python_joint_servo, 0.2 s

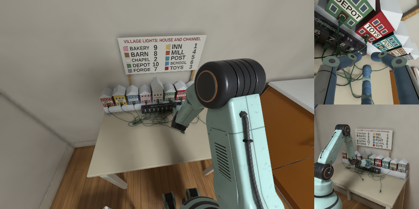R joints -5 29 127 34 -55 58, 562 -56 943, 84 -37 -40, -24 -91 35, 22, tips 0 -20 146, 16 9 146, -17 10 146. Torso joints 253. Base. Camera 54 199 1503, 69 -10 -71, -14 -99 0
arm.servo_j([-0.095, 0.508, 2.224, 0.592, -0.954, 1.011])
arm.gripper.move(0.022)
arm.move_thumb(0.000, -0.020, 0.146)
arm.move_index(0.016, 0.009, 0.146)
arm.move_middle(-0.017, 0.010, 0.146)
torso.move(0.253)
base.move(0.000, 0.000, 0.000)

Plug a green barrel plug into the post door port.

arm.servo_j([-0.278, 0.564, 2.171, 1.064, -1.101, 0.892])
arm.gripper.move(0.023)
arm.move_thumb(0.000, -0.019, 0.146)
arm.move_middle(-0.016, 0.009, 0.146)
